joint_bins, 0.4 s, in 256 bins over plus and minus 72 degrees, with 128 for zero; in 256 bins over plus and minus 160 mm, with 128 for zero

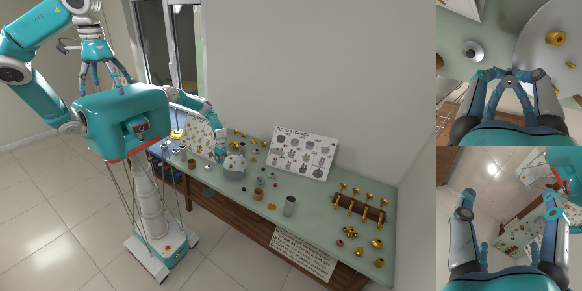R joints 150 55 -107 68 143 -115 -46, 365 -209 786, 0 0 -100, 0 100 0, 126, tips 0 -73 123, 72 0 123, 0 72 123, -72 0 123. L joints 9 60 -33 108 -127 80 100, 330 405 110, 1 1 -100, 42 91 1, 19, tips 0 17 122, 16 0 123, 0 -16 123, -17 0 122. Torso joints 599. Base. Camera 1002 -485 970, -51 66 -55, 79 61 0

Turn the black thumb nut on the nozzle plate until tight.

128 128 128 128 128 128 128 255 128 128 128 128 128 128 128 128 128 128 128 128 137 137 112 128 135 117 50 10 128 128 128 128 128 128 128 128 128 128 128 128 128 128 128 128
